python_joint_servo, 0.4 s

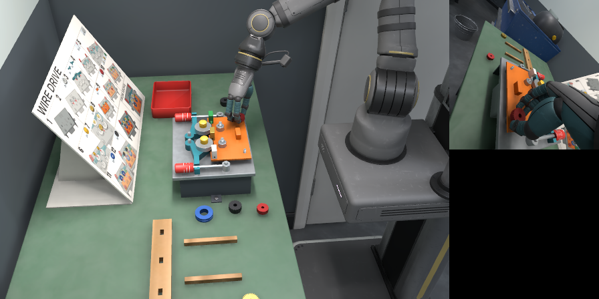R joints -73 -32 -87 124 4 43 -72, 400 -44 927, 1 0 -100, 61 79 1, 18, tips 13 23 104, 20 54 104, 5 53 105. Torso joints 484. Base. Camera 507 832 1583, -6 -75 -66, -100 8 0
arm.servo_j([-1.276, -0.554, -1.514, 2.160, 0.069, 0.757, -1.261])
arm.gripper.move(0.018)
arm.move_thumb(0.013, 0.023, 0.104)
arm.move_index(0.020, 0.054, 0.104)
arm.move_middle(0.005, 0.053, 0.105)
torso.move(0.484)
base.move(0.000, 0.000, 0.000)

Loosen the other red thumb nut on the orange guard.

arm.servo_j([-1.901, -0.911, -1.778, 1.663, -0.291, 1.536, -1.892])
arm.gripper.move(0.003)
arm.move_thumb(0.013, 0.043, 0.097)
arm.move_index(0.019, 0.045, 0.102)
arm.move_middle(0.005, 0.045, 0.101)
